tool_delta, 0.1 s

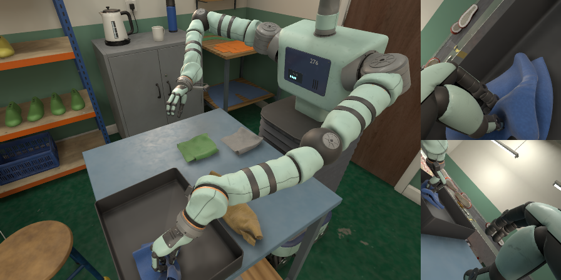R -130 434 731, -21 81 -55, -28 -59 -76, 50, tips 13 8 105, 18 70 105, 4 71 105. L -110 554 263, -12 99 -8, 82 14 56, 1, tips 6 -28 104, 18 -40 105, 2 -44 106. Base. Camera 576, -1 60 80, 100 1 0

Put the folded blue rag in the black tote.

R500500500500500500499t500500500i500499500m500499500 L498503503498500500530t507515500i500476501m500477500 B500500500
